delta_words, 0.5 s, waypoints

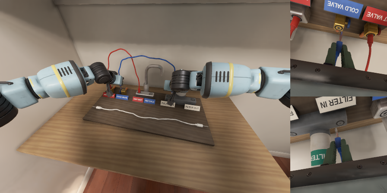R 165 350 459, 14 71 69, -98 1 19, 13. L -165 350 526, 15 71 69, -98 0 21, 14. Base. Head -3 41. Camera 481, 0 66 75, 100 0 0

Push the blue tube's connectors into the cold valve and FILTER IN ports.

R left 11 down 3 away 12 tipaway 0 close 13 L right 10 down 3 away 8 tipaway 0 close 14 B499500500
